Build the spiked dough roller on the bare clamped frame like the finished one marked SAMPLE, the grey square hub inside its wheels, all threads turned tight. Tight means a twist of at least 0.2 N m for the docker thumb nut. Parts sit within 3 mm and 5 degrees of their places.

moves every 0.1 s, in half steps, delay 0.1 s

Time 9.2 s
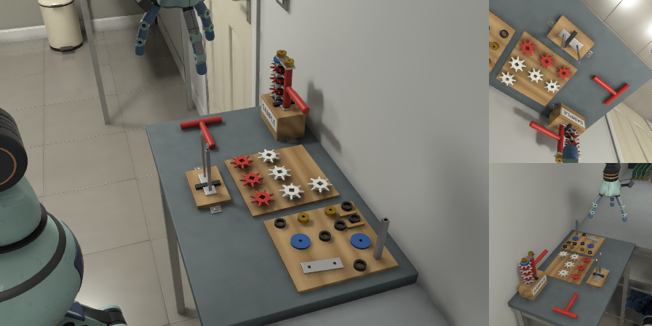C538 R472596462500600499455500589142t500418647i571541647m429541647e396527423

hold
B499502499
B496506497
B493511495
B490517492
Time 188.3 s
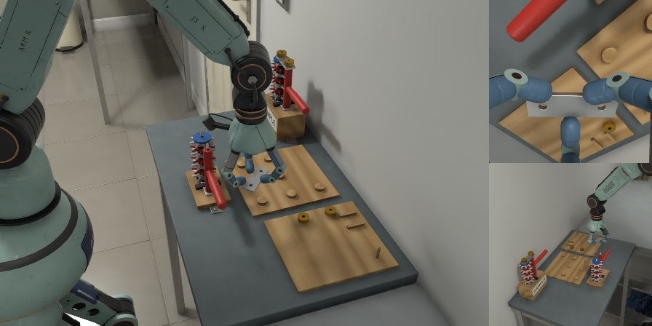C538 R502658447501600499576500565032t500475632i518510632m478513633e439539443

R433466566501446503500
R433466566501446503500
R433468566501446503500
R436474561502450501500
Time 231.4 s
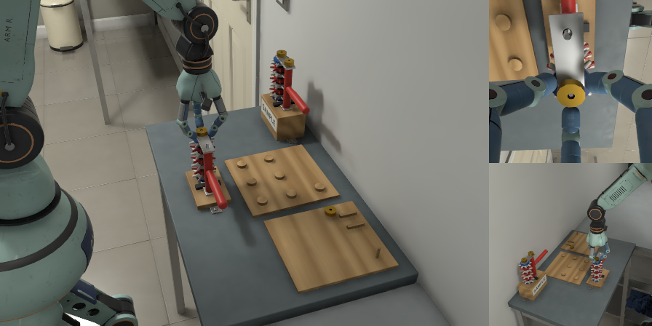C538 R477651478500600500402500518027t500479647i519511647m481511647e419531448

R500500500500436500500t500505500i495497500m504497500
R500500500500478500500t500501500i495497500m501500500
Rt500504498i495497497m505499498
Rt500507496i491494494m510496495
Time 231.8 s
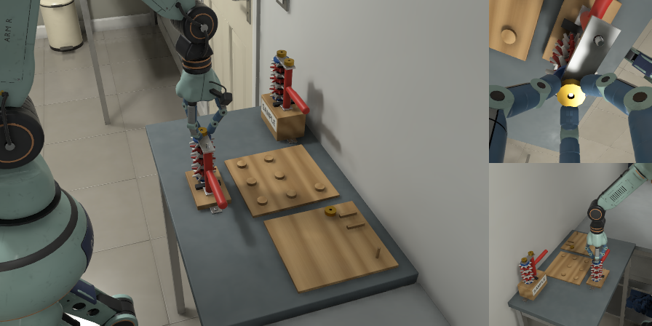C538 R477651478500600500402500479022t500481647i516510648m482509647e419531448

R500500500500508500500
R500500500500546500500
R500500500502586501500
R498498499501606503500i491496496
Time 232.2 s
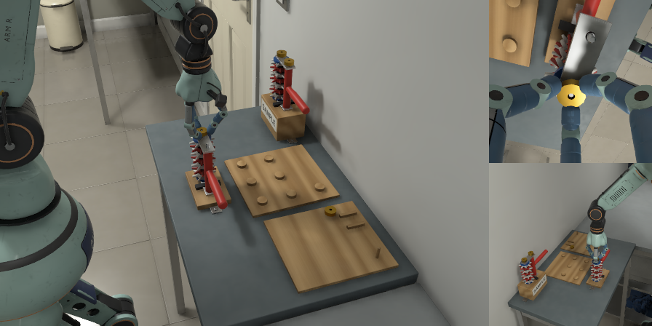C538 R477651478500600500400500502020t500482646i516507646m485510646e419531448

R500498500499610502500i489498496m507492496
R501500503500608500500i489502497m506490496
R499498502500608500500i488504496m505487495
R500498500502608501500t500507497i485505495m505485495
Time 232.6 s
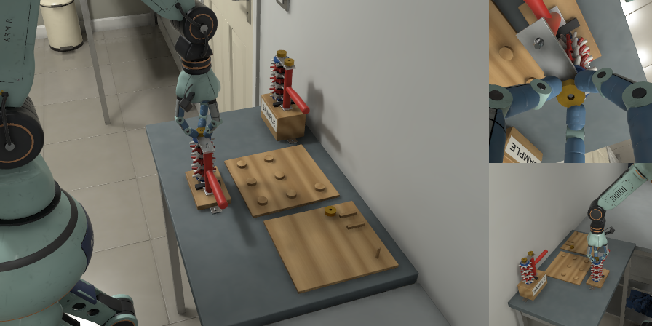C538 R477651478500600500433500574020t500483646i518503646m487514646e419531448

R500500500500496500500t500509496i484505494m506483494
Ri488500495m504483494
Ri490497496m505483494
Ri492495497
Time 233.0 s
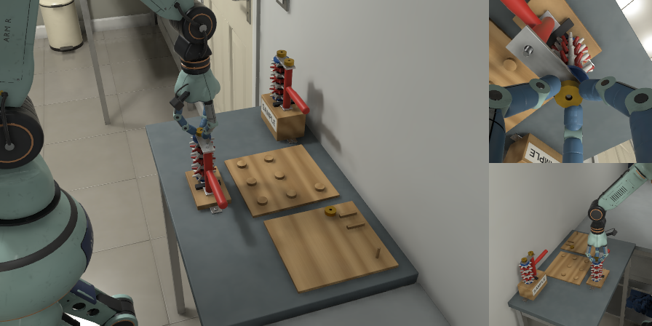C538 R476651478500600500439500579020t500482646i512510645m485512646e419531448

hold
R500500500i492495496
hold
Rt500511495m508484493
R503500499i493496496
hold
R500500500
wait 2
Ri494496497
R503500499t500507497i497498498m506493496
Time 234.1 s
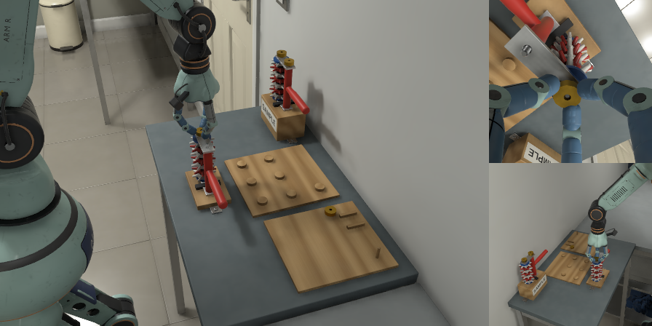C538 R476651478500600500439500579020t500480647i512509645m484511646e418531448

R506500499t500501500i499500500m501498500
R507500500t500498500i501501500m498501500
Rt500496500i503501500m496501500
Rt500496500i502501499
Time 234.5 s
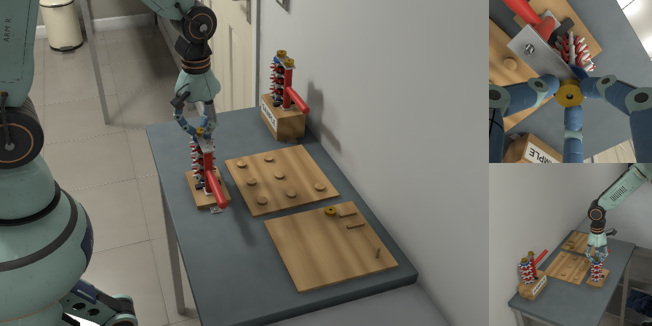C538 R476651478500600500439500579024t500479647i515511646m484513647e419531448

Rt500498500
Rm499500500
hold
R500500500500492500500i499499500
R500500500500474500500
